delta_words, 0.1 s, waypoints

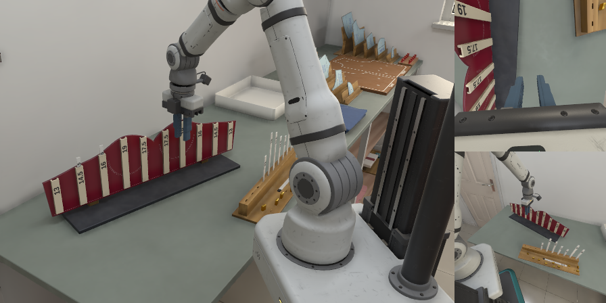R -105 539 1140, -1 100 0, 80 1 -60, 22. Base. Camera 768, 2 46 89, 100 -4 0

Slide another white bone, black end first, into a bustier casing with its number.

R right 55 down 2 away 20 ccw 2 B500500500
